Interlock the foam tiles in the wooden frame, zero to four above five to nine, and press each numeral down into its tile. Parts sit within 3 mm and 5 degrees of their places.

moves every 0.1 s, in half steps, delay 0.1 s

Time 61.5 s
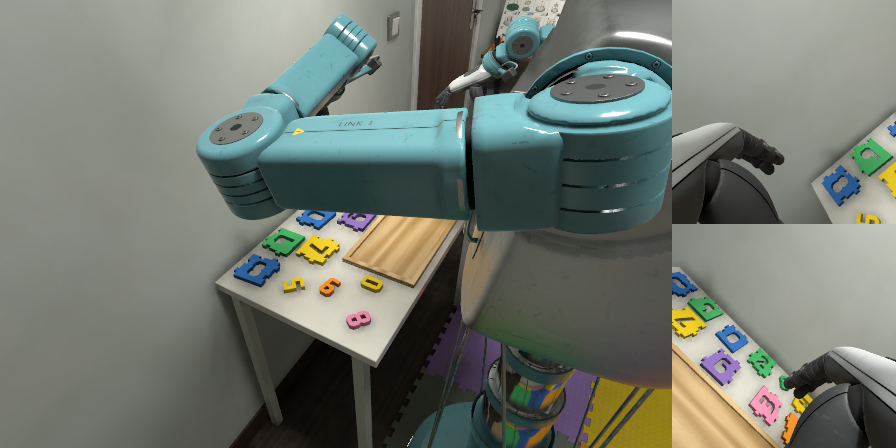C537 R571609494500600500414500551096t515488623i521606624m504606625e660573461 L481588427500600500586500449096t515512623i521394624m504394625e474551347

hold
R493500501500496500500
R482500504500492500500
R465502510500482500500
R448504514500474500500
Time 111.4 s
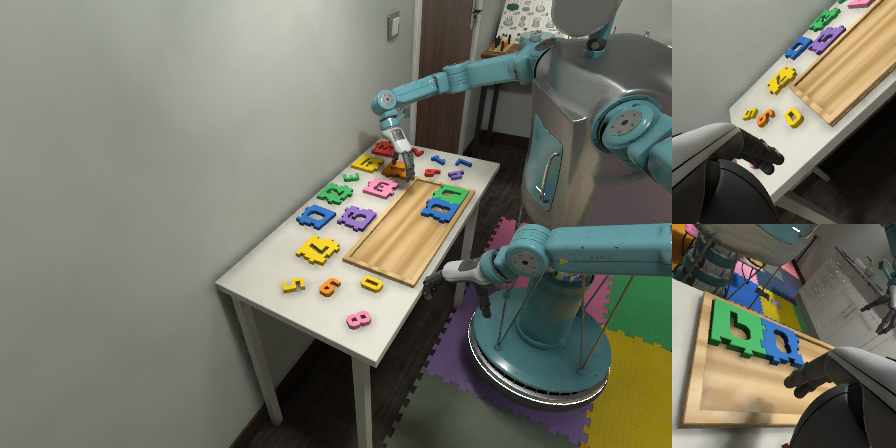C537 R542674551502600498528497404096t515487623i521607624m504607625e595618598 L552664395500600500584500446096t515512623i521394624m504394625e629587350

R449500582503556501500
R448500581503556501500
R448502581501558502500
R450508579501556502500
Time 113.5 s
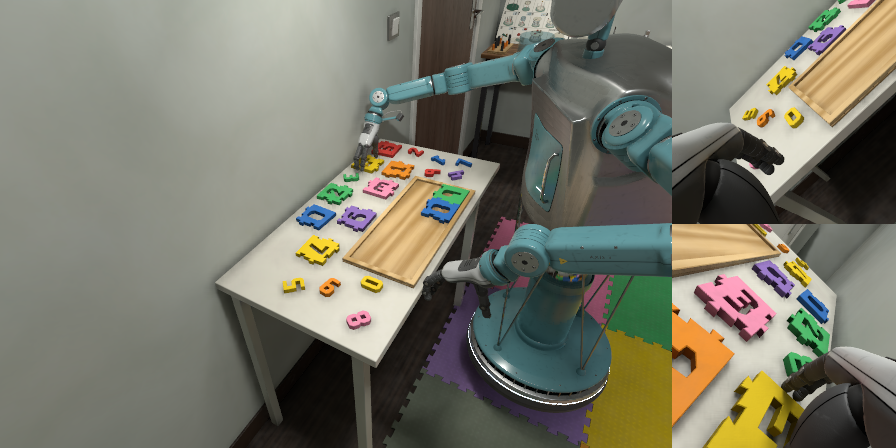C537 R518686588499600499442499419090t515495625i521598626m504601625e597619599 L552664395500600499584500446096t515512623i521394624m504394625e629587350

Rt500504500i500496500m500495500
Rt500498500i499500500m500495500
R500496500t500502500i500499500m500499500
R500476500t500505501m500501500
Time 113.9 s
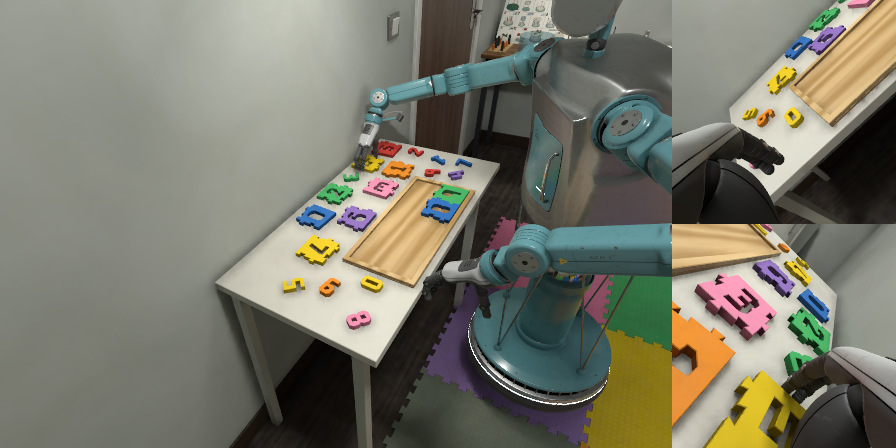C537 R518686588499600499442499418088t515494624i521597625m504597625e597620599 L552664395500600499584500446096t515512623i521394624m504394625e629587350

R500454500i500498500
R504448495500506500500
R511456488500512500500t500503500m500498500
R524470474500524500500t500502500
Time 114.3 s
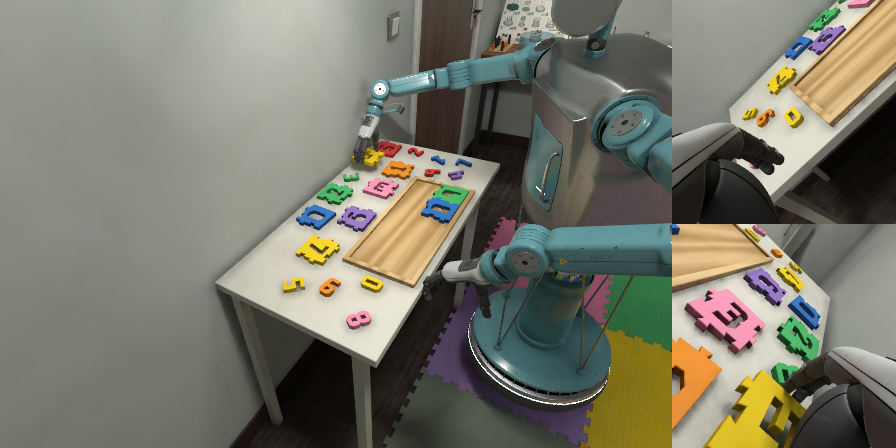C537 R519677587499600499440499420086t515497625i521597625m504598625e599616602 L552664395500600500584500446096t515512623i521394624m504394625e629587350

R533482463500534500500i500498501
R544492454500542500500
R550498445499548498500
R551500439497550499500
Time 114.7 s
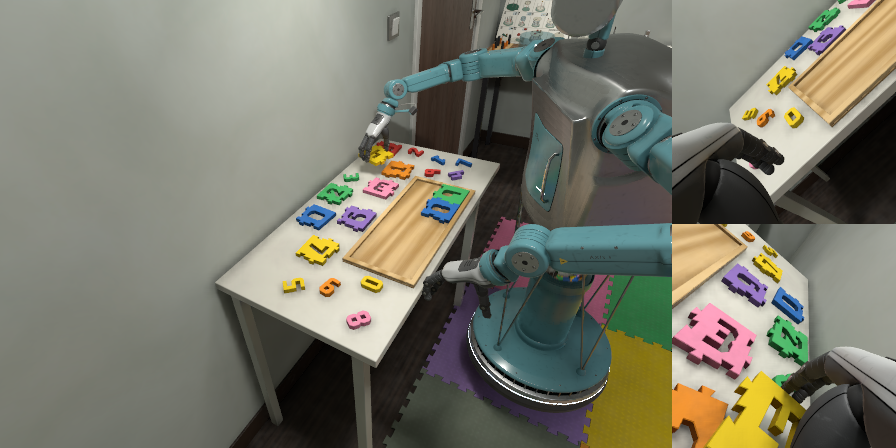C537 R526674579499600501421500439085t515497624i521597626m504597625e611612611 L552664395500600500584500446096t515512623i521394624m504394625e629587350

R551500439497550499500
R553500438497552499500
R556500436499556498500
R558500432500562500500
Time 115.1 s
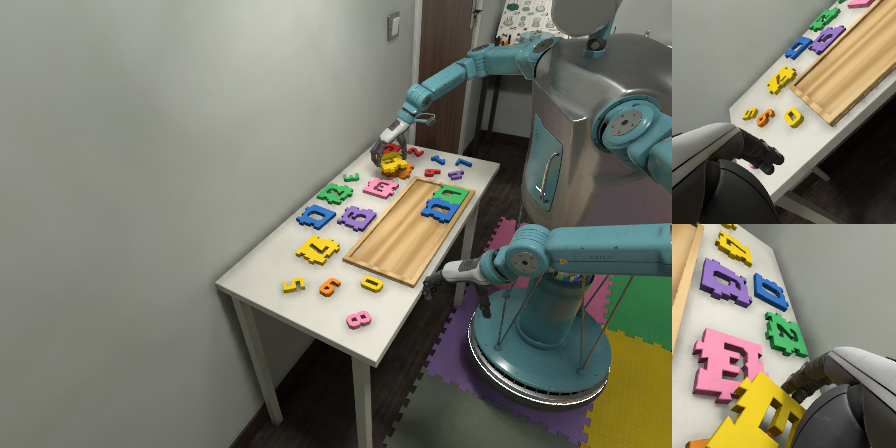C537 R539674564500600500402500478085t515497624i521597626m504597625e619612614 L552664395500600499584500446096t515512623i521394624m504394625e629587350

R557500431498564501500
R557500431498564501500
R556504433500562500500t500503500
R554508437502558499500e444570439
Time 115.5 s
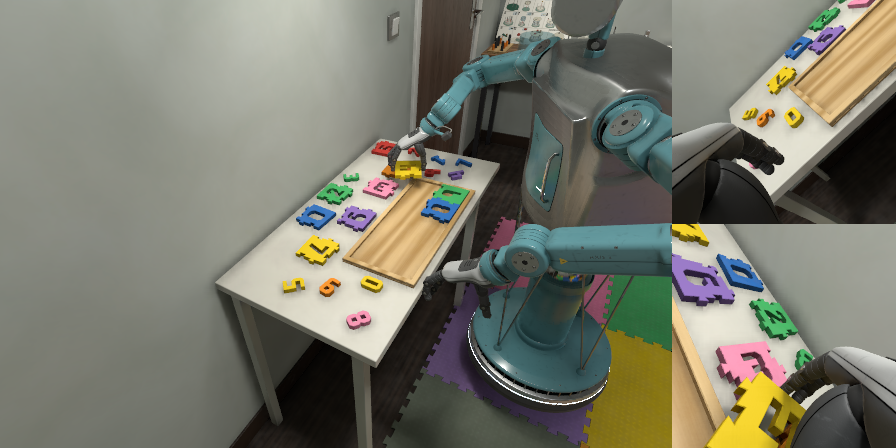C537 R550674551499600499402499519084t515497624i521596626m504597625e616619610 L552664395500600499584500446096t515512623i521394624m504394625e629587350

R545514446502550499500e451564437
R536516457502538499500i500498500m500499500
R524514472502526499500
R515512483502514499500m500498500
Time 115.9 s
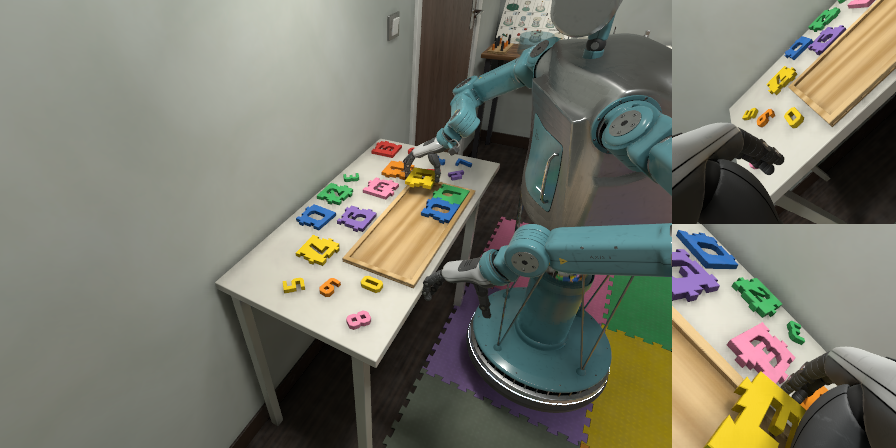C537 R560677540498600500414499552083t515498624i521596626m504597625e606634596 L552664395500600499584500446096t515512623i521394624m504394625e629587350

hold
R502502499500502500500
hold
hold
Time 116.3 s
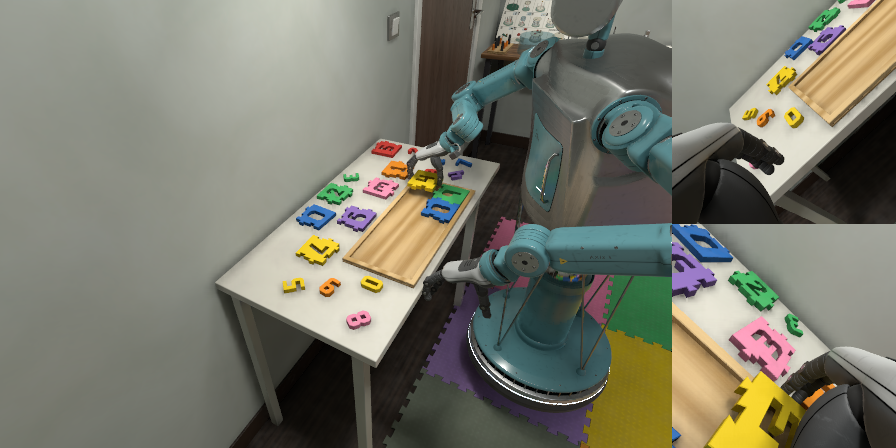C537 R561677539498600500416498554083t515498624i521596626m504596625e606636595 L552664395500600499584500446096t515512623i521394624m504394625e629587350

R501506497498502501500t500504501i500498500
R499512496497504502500
R501516497
R499516498
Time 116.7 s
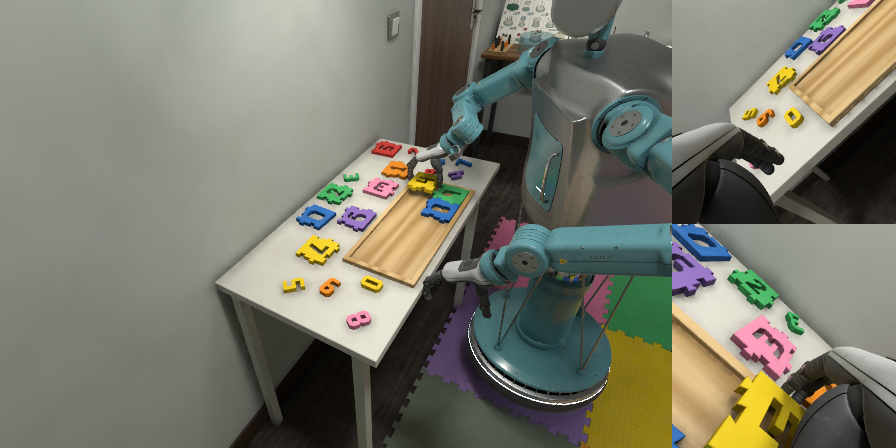C537 R561679539497600499417498556082t515499625i521595625m504596625e606636595 L552664395500600499584500446096t515512623i521394624m504394625e629587350

R500514500498500501500
R500510500
hold
hold
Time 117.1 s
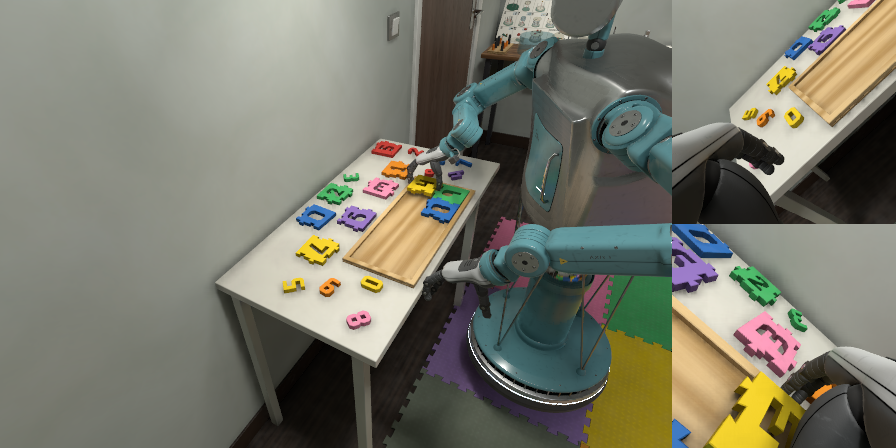C537 R561682539497600498417498556081t515499625i521595625m504596625e607637595 L552664395500600499584500446096t515512623i521394624m504394625e629587350

hold
Rt500501500i500499500
Rt500499500i500501500m500501500
hold
Rt500498500i500502500m500502500
Rt500498500i500502500m500503500
Rt500497500i500503500m500503500
Rt500495500i500505500m500505500
Rt500495499
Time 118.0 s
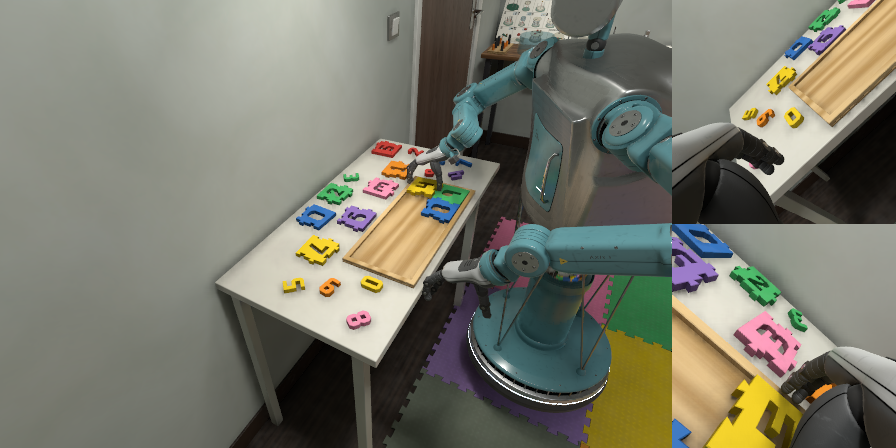C537 R561682539497600498417498556088t515496625i521599625m504599625e607637595 L552664395500600499584500446096t515512623i521394624m504394625e629587350

hold
hold
hold
hold
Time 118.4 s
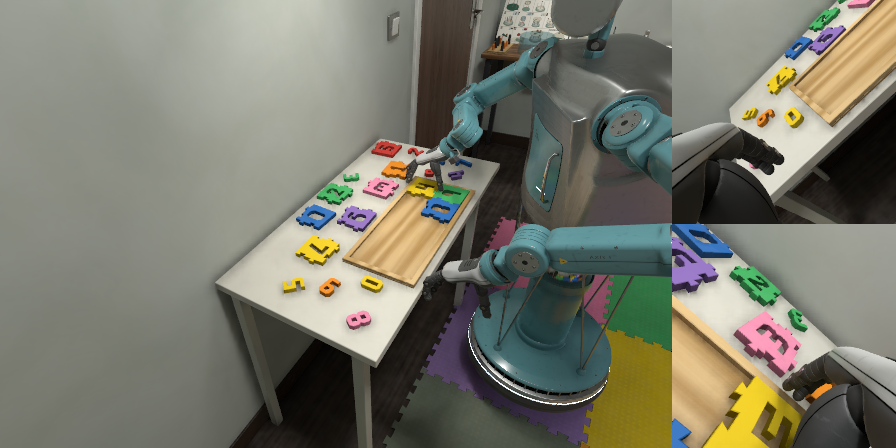C537 R561682539497600498417498556096t515492624i521603625m504603625e607637595 L552664395500600499584500446096t515512623i521394624m504394625e629587350

hold
R496498505
R489496509
R487496513
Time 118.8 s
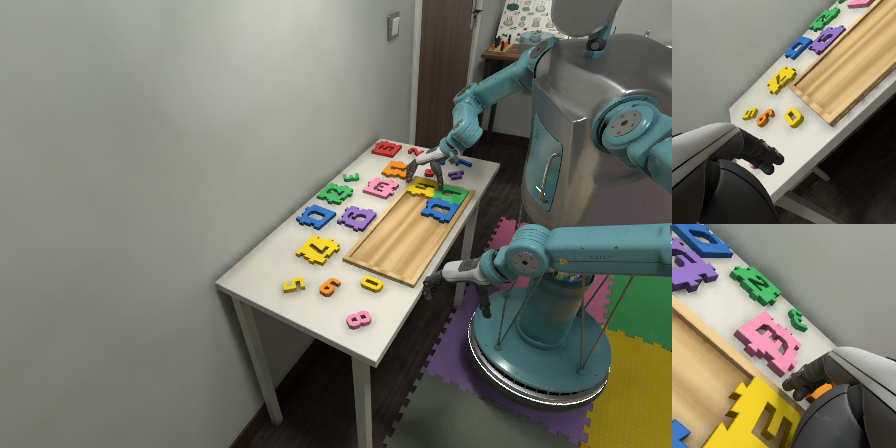C537 R560682539497600498417498556096t515491624i521603625m504603625e607637595 L552664395500600499584500446096t515512623i521394624m504394625e629587350

R489500512
R493504507
R497508502
R500508500
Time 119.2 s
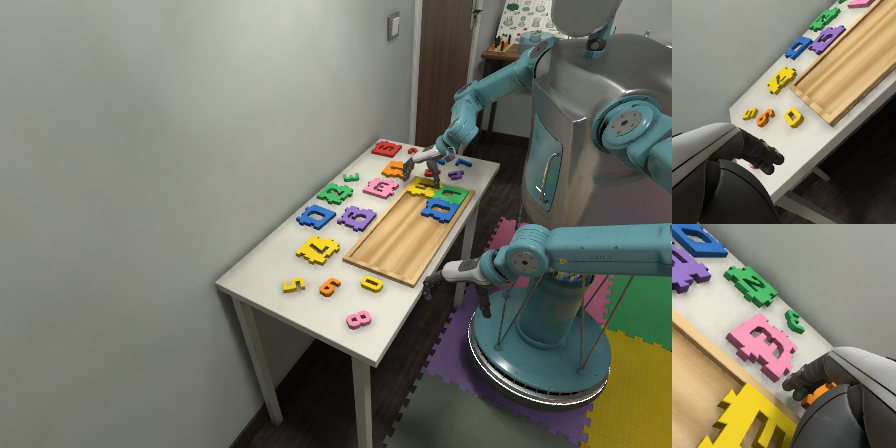C537 R558681541497600498417498556096t515491624i521603625m504603625e608636596 L552664395500600499584500446096t515512623i521394624m504394625e629587350

hold
R500490500
R500480500
R500474500
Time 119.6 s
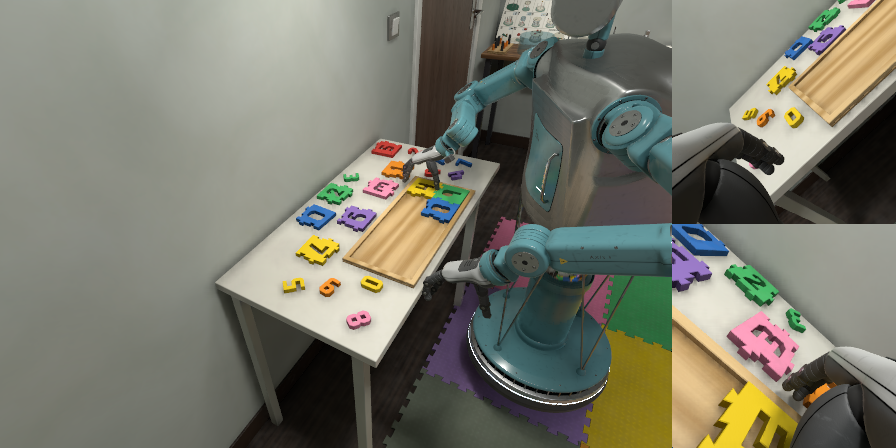C537 R558682541497600498417498556096t515491624i521603625m504603625e608636596 L552664395500600499584500446096t515512623i521394624m504394625e629587350

R502474499e488488501
R500482500
hold
hold
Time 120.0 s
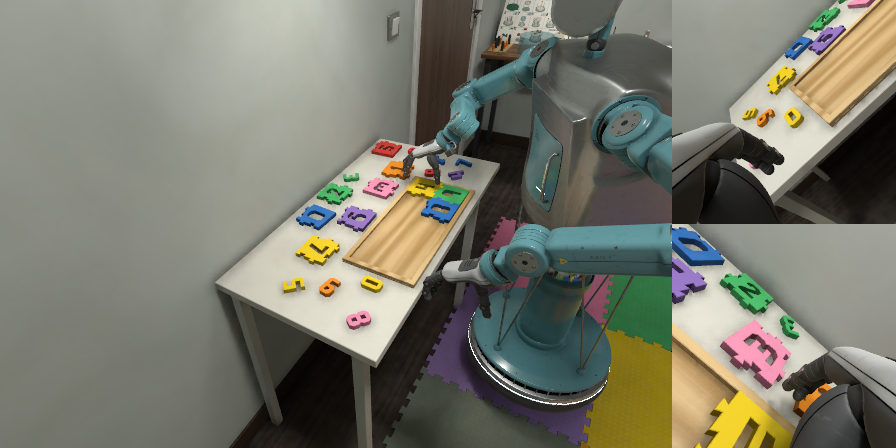C537 R558677541497600498417498556096t515491624i521603625m504603625e606634597 L552664395500600499584500446096t515512623i521394624m504394625e629587350

hold
R496494501500494500500t500496500i500504499m500504500
R491488501500488500500t500492497i500508496m500508497
R485488503503478501500
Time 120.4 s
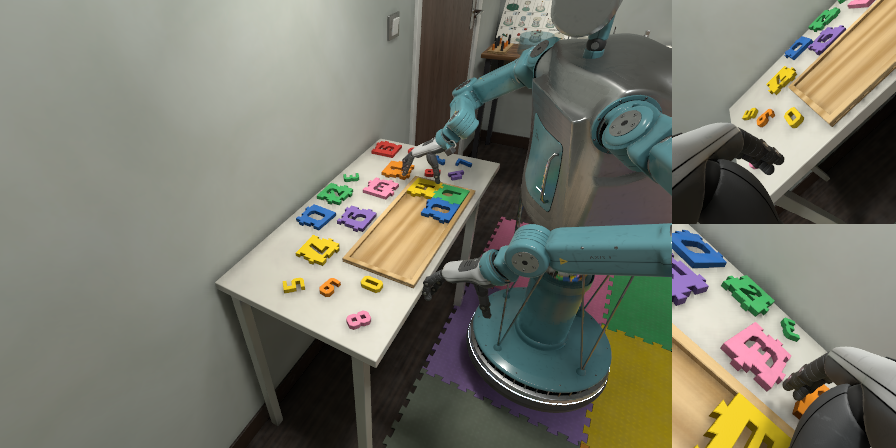C537 R557676541497600498415498553096t515489623i521604625m504605625e606634597 L552664395500600499584500446096t515512623i521394624m504394625e629587350

R476490504503466501500t501495498i500507497m500505498
R467492505500452500500i500504498
R463494506500442500500i500504498
R458496506500438500500
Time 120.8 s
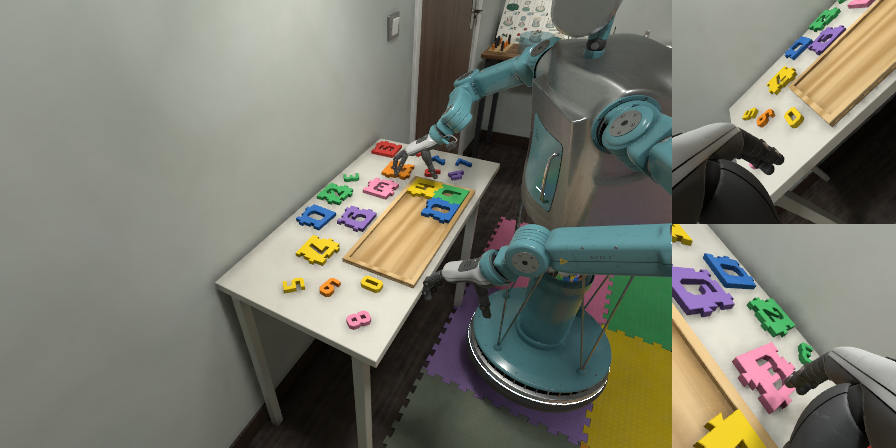C537 R551674542497600499402498521096t515482621i521607624m504611623e609626604 L552664396500600499584500446096t515512623i521394624m504394625e629587350

R456500506500438500500
R456500506500436500500t500501500e506458523
R457500507500436500500t500501500
R457500507500436500500
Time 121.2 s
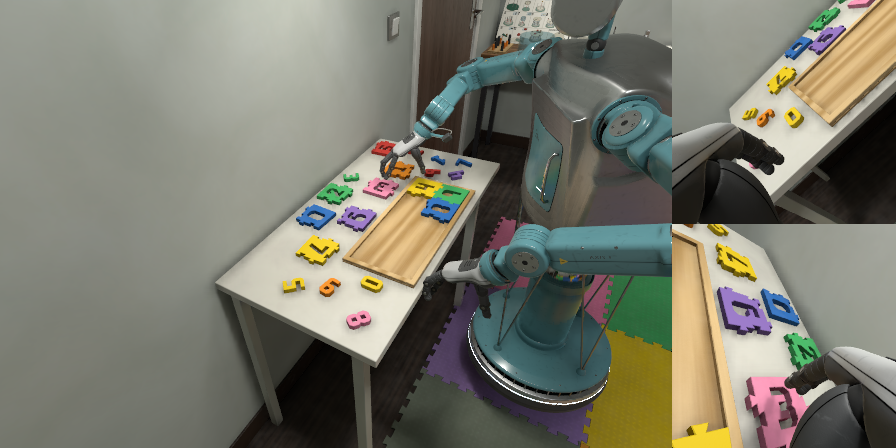C537 R543674543499600499402498480096t515483621i521607624m504611623e610620608 L552664395500600499584500446096t515512623i521394624m504394625e629587350

R457502507500436500500
R457508507500438500500
R458516506499440503500
R465524504499448503500
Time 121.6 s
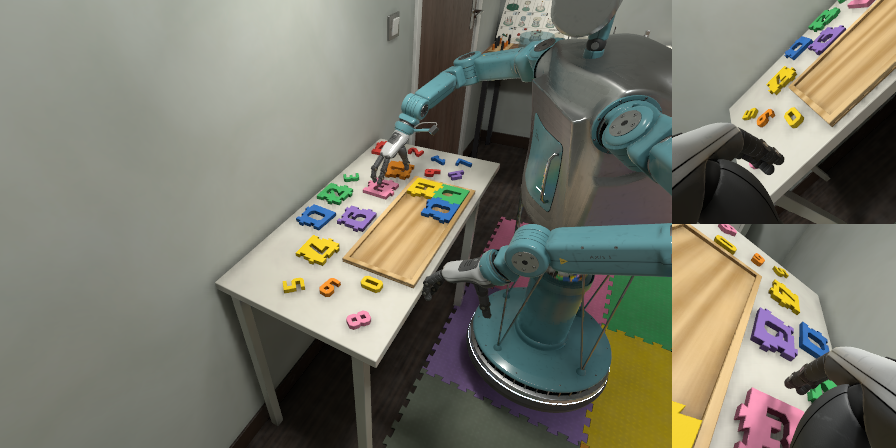C537 R533676545499600499425499434096t515483621i521607624m504611623e605614607 L552664395500600499584500446096t515512623i521394624m504394625e629587350

R471530503498458501500
R482528502500472500500
R491522501501482502500
R496512501
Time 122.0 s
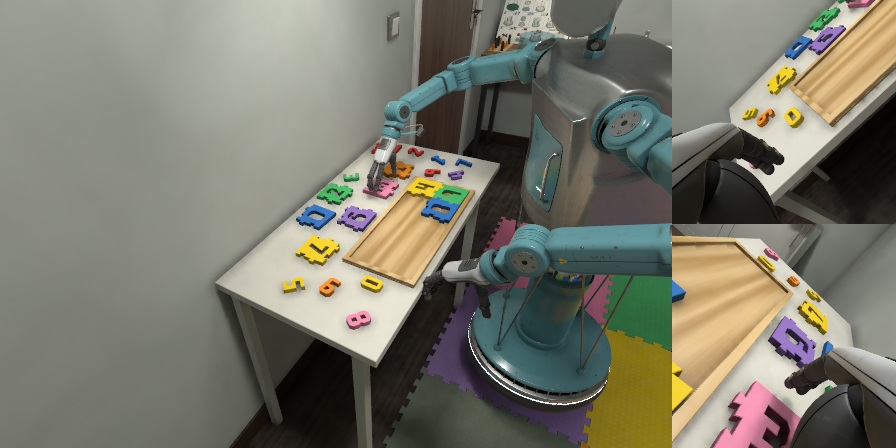C537 R528681545499600498441498419096t515483621i521607624m504611623e601616603 L551664395500600499584500446096t515512623i521394624m504394625e629587350

R497504499500498500500
R500500500
hold
R500502500
R500510500
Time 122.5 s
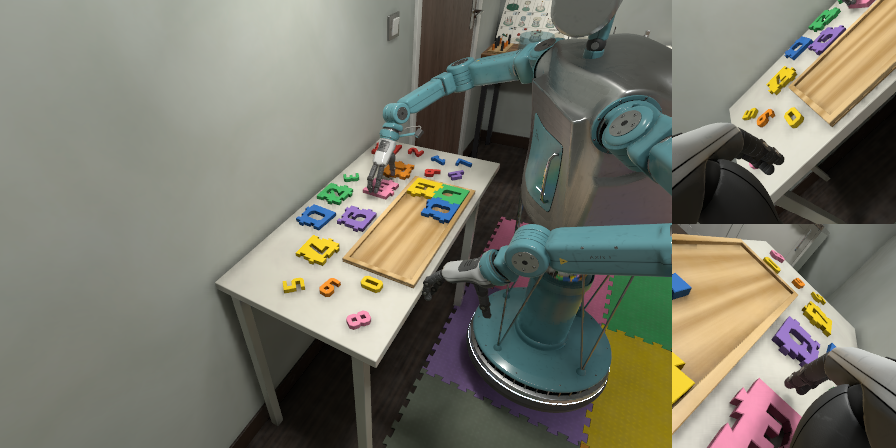C537 R528682545499600498443498418096t515483621i521607624m504611623e600617602 L552664395500600499584500446096t515512623i521394624m504394625e629587350

R499520498
R499520498498500501500
R502516499
R500508500
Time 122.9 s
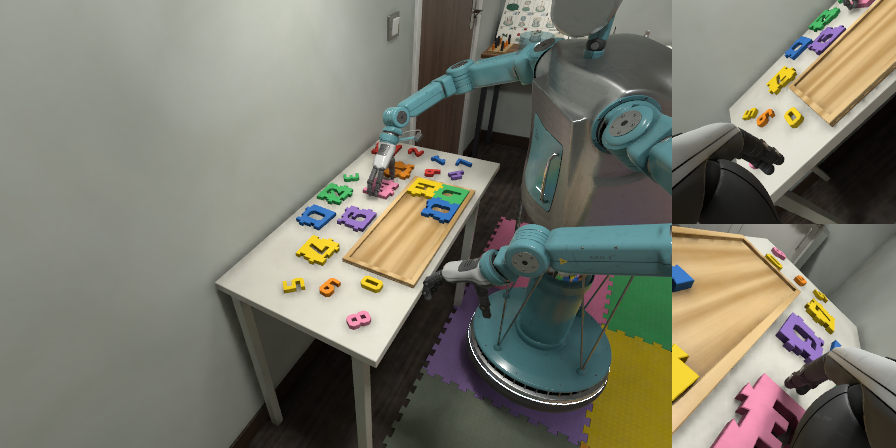C537 R528686545498600497443497418096t515483621i521607624m504611623e600619602 L552664395500600499584500446096t515512623i521394624m504394625e629587350

hold
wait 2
Rt500506503i500494502m500495503
hold
Ri500494501m500494502
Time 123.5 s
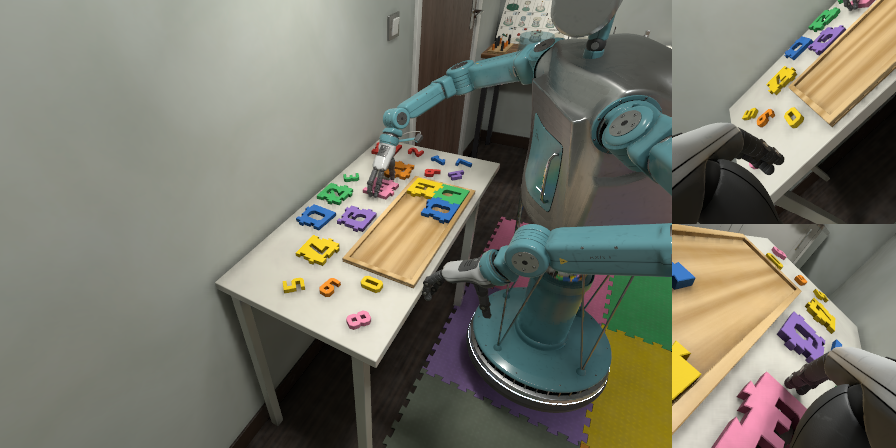C537 R528686545498600497443497418096t515484621i521605624m504611623e600620601 L552664395500600499584500446096t515512623i521394624m504394625e629587350

Rt500504501m500494500
Rt500499500i501504499m500495500
R500502500m500495500
Rm500495500
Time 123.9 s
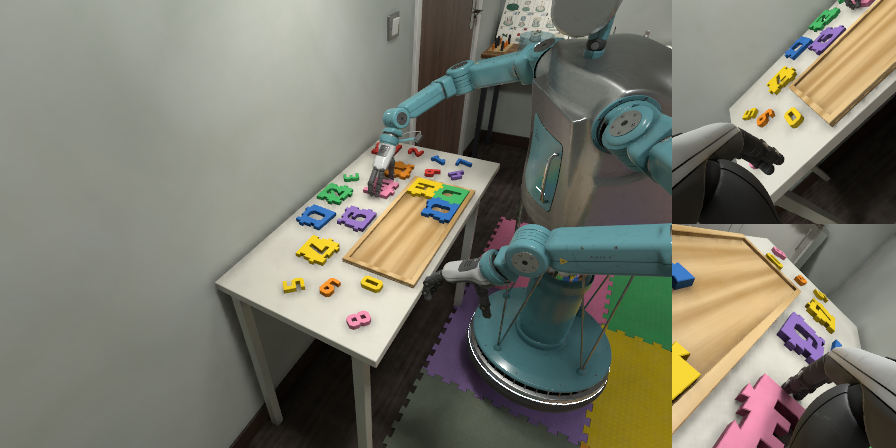C537 R528686545498600497443497418096t515487623i521600626m504602625e600620601 L552664395500600499584500446096t515512623i521394624m504394625e629587350

Rm500495500
Rm500495500
Rm500495500
Rt500504501i500499500m500499500
Rm500501500
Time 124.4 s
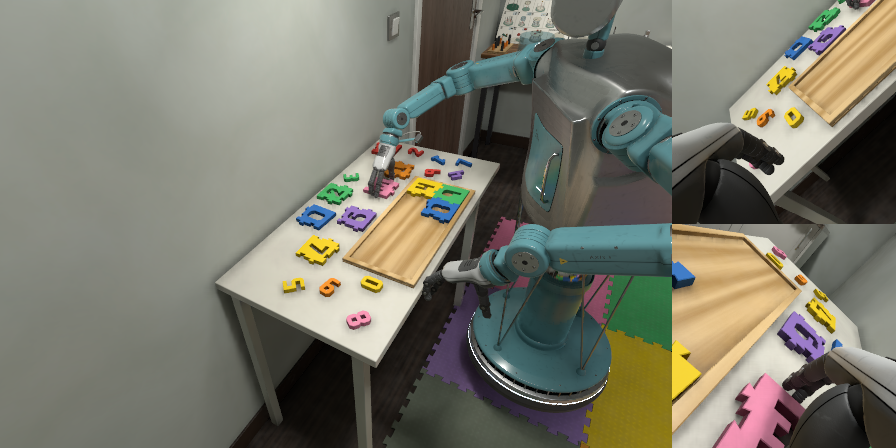C537 R528686545498600497443497418096t516486622i522603625m504597625e600620601 L552664395500600499584500446096t515512623i521394624m504394625e629587350

Rt500505501m500501500
Rt499506502i500496501m500495500
hold
hold
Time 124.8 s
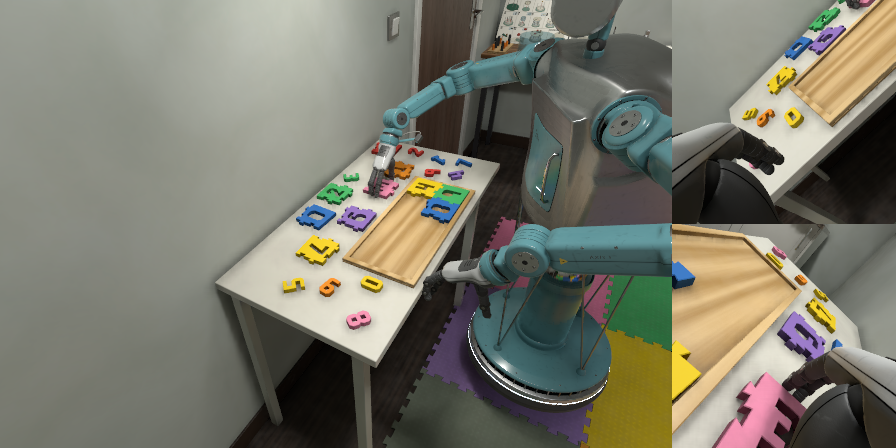C537 R528686545498600497443497418095t516489623i521600626m504598625e600620601 L552664395500600499584500446096t515512623i521394624m504394625e629587350

hold
R500476500
R502454499
R502446496500506500500
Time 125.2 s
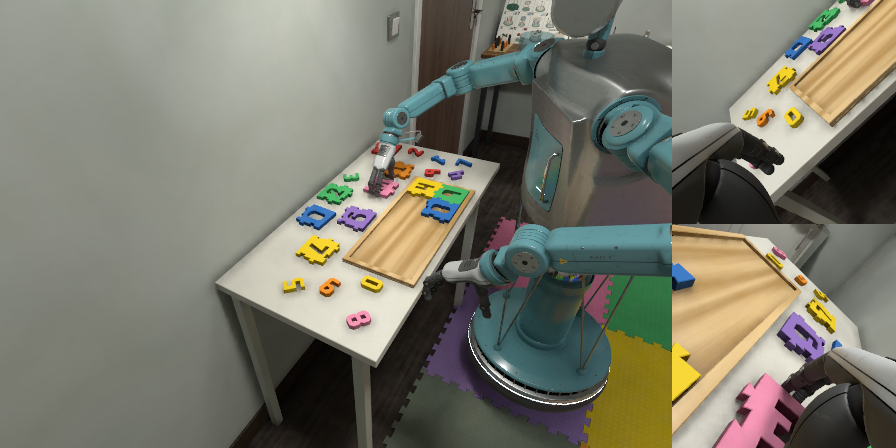C537 R527683545498600498443497418093t515490624i521598626m504597625e600618602 L552664396500600499584500446096t515512623i521394624m504394625e629587350

R507456493500514500500e504472514
R513468484502526499500
R522482476501540497500
R528492467499552498500e514520503
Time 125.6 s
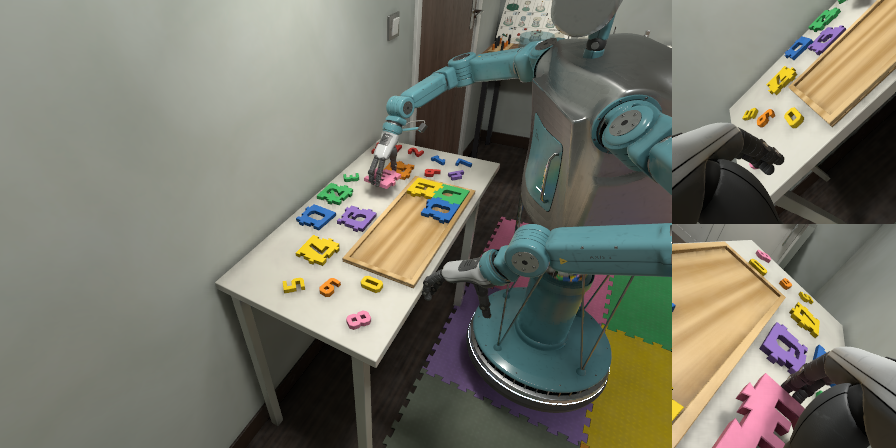C537 R529675543498600498434498425092t515490624i521598626m504596625e601613605 L552664395500600499584500446096t515512623i521394624m504394625e629587350

R531498460499564498500e512540492
R532500457500572500500
R532498454500574500500
R532500454500576500500
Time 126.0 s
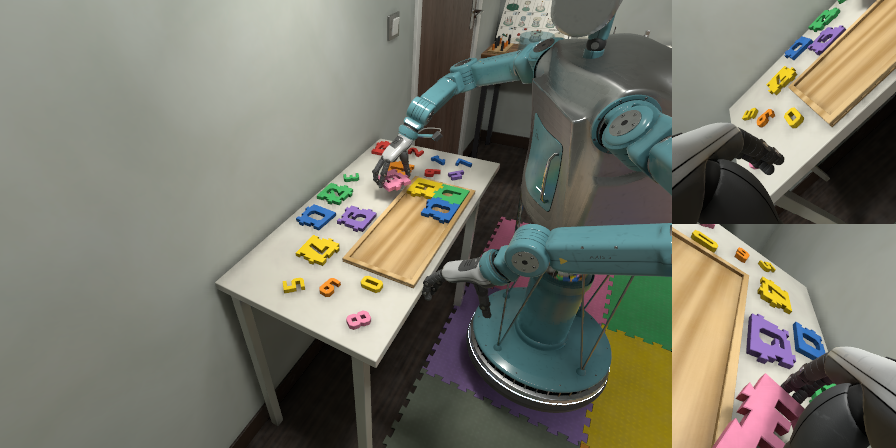C537 R537674534499600499406499467091t515491624i521598626m504596625e602622601 L552664395500600499584500446096t515512623i521394624m504394625e629587350

R532500454500576500500
R535502455503574501500e453548423
R534508458503572501500e453542416
R528514462502562499500e466540417
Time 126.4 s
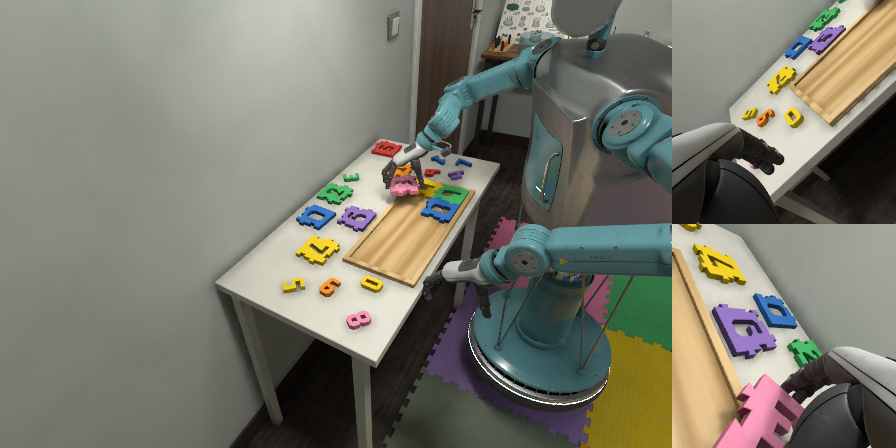C537 R544674525498600500402498521091t515491624i521598626m504596625e594633586 L552664395500600499584500446096t515512623i521394624m504394625e629587350

R525518469502550499500e480538427
R517516479502534499500
R511514488502520499500
R504508495502510499500
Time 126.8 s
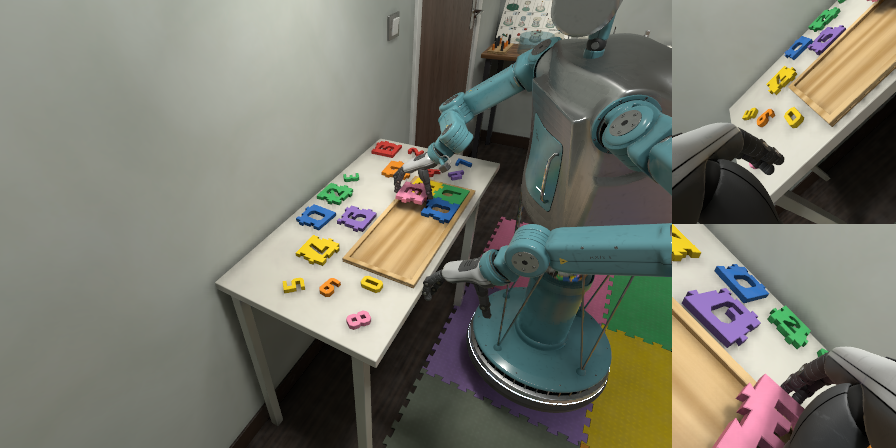C537 R548677519498600500414498550091t515491624i521598626m504596625e591639576 L552664395500600499584500446096t515512623i521394624m504394625e629587350

hold
hold
R497506499500500500500
R494512499499502498500
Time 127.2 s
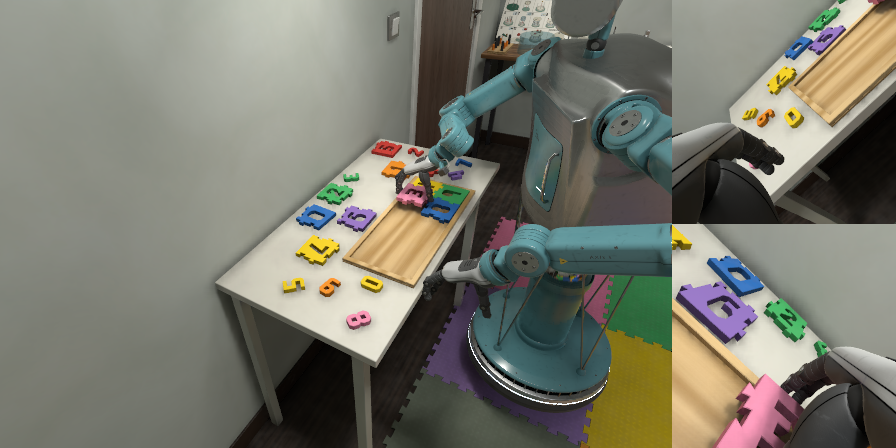C537 R549678519499600501416498554091t515491624i521598626m504595625e591640574 L552664395500600499584500446096t515512623i521394624m504394625e629587350

R496516498
R497516499498502501500
R498512501
R498508501
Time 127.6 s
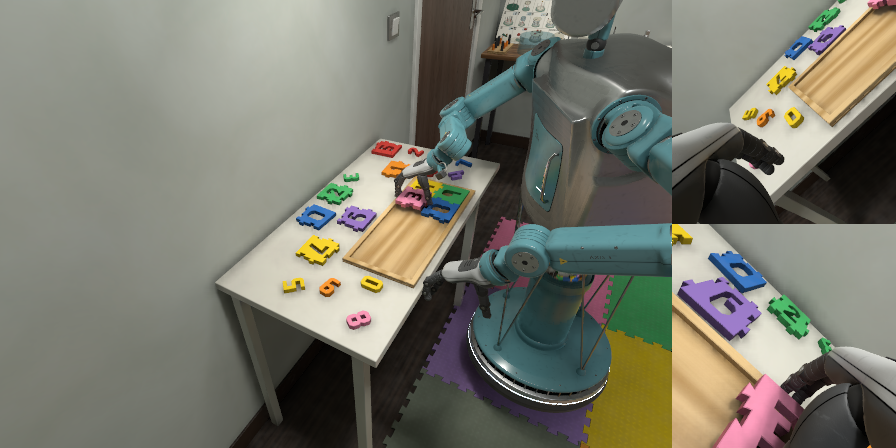C537 R548681518499600500417499555091t515491624i521598626m504595625e592641573 L552664395500600499584500446096t515512623i521394624m504394625e629587350

R500504500
hold
hold
hold
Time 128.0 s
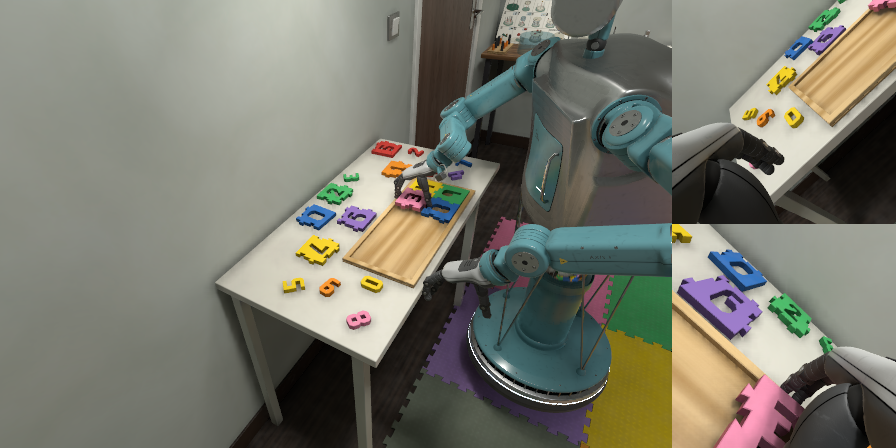C537 R548682518499600500417499556090t515491624i521598626m504595625e592641574 L552664395500600499584500446096t515512623i521394624m504394625e629587350

Rt500501500m500499500
Rt500499500m500500501
Ri500501500m500501500
Rt500498500i500502500m500502500
Rt500498499i500503499m500503499
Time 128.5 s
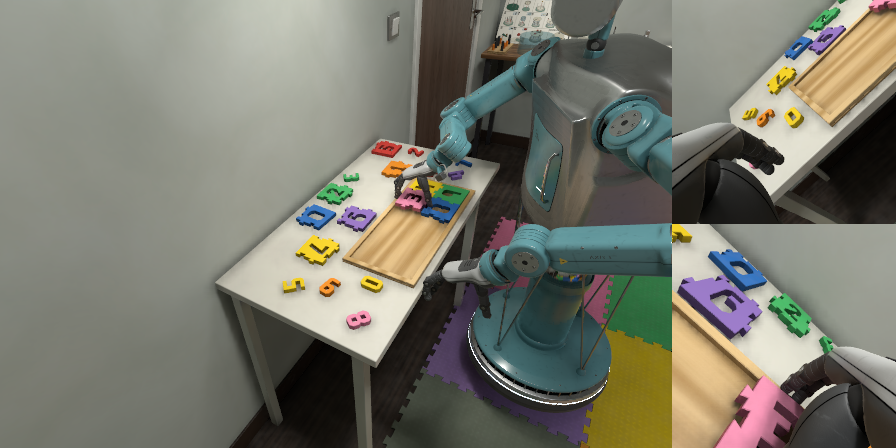C537 R548682518499600500417499556092t515490624i522599626m504596625e592641574 L552664395500600499584500446096t515512623i521394624m504394625e629587350

Rt500497499i500503499m500503500
Rt500495498i500504499m500509500
Rt500497499i500507498
Rt500499500
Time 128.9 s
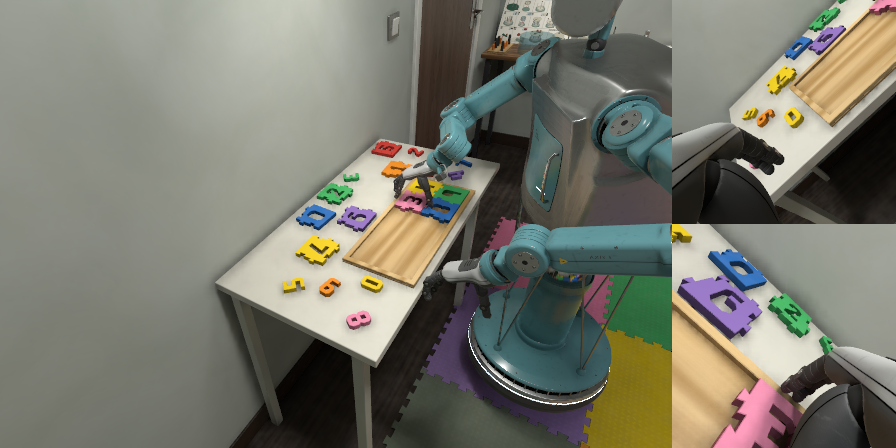C537 R548682518498600500417499556096t515487622i521601626m504603625e592641574 L552664395500600499584500446096t515512623i521394624m504394625e629587350

hold
Rm500501500
Ri500501500
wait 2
R494498502t500501500
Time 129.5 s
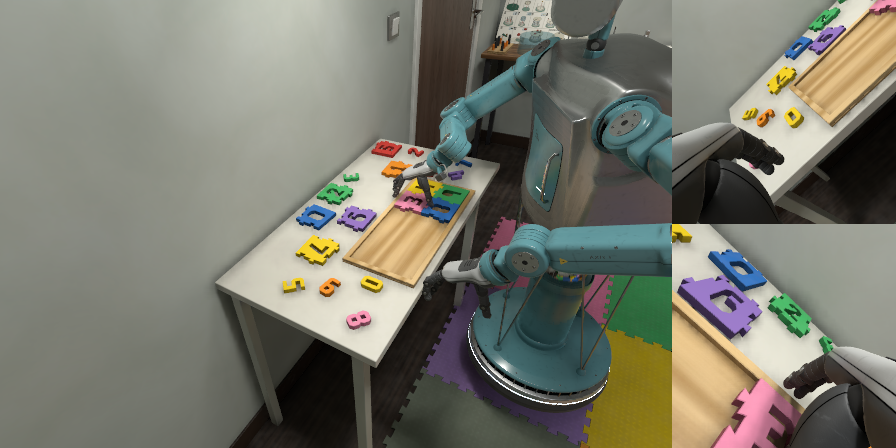C537 R548682518498600500417499556096t515486623i521605624m504607625e592641574 L552664395500600499584500446096t515512623i521394624m504394625e629587350

R489496505
R486496507
R486500507
R491506504
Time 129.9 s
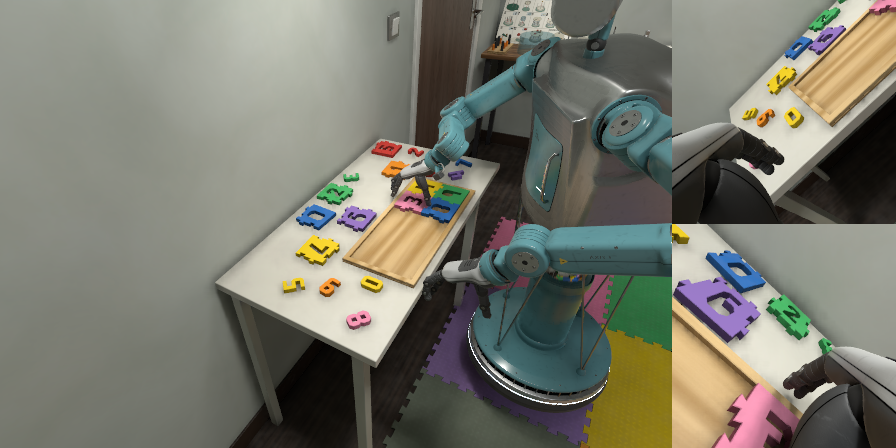C537 R546681519499600500417499556096t515488623i521605625m504607625e592640574 L552664395500600499584500446096t515512623i521394624m504394625e629587350

R498512501
R500510500
hold
R500492500
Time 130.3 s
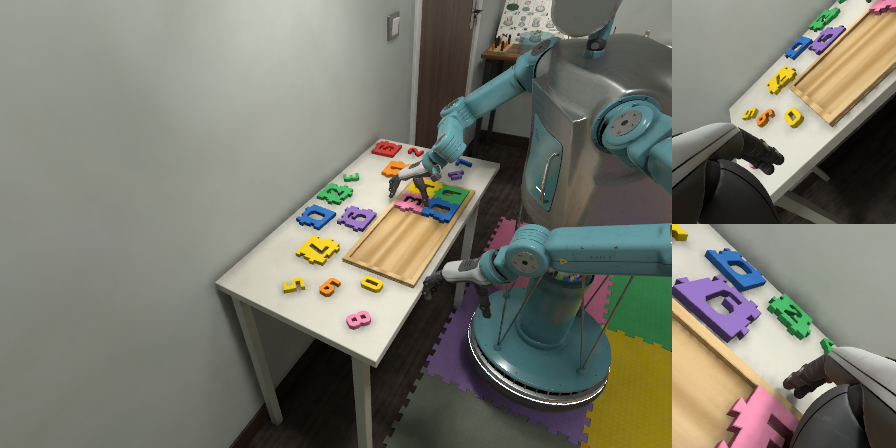C537 R545683520499600500417499556096t515487622i521605625m504607625e592641574 L552664395500600499584500446096t515512623i521394624m504394625e629587350

R500480500
R500472500500500500500
R500474500e488486501
R502484499
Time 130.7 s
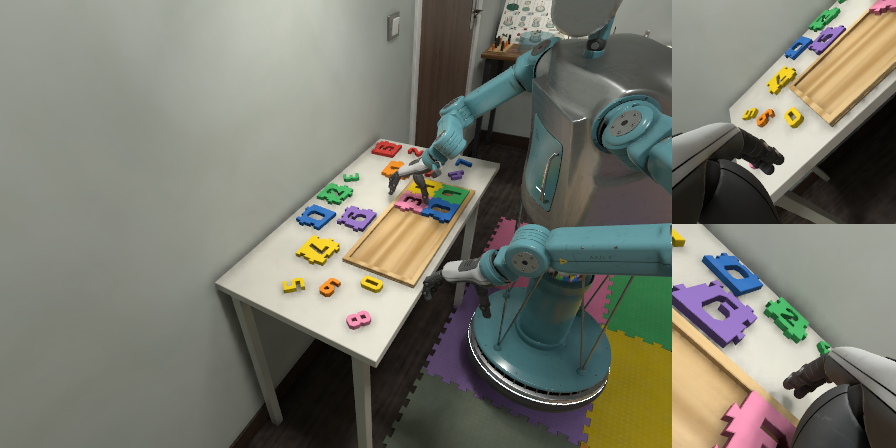C537 R545679520499600500417499556096t515487622i521605625m504607625e591639574 L552664395500600499584500446096t515512623i521394624m504394625e629587350

hold
hold
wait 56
B501501500
B507505500
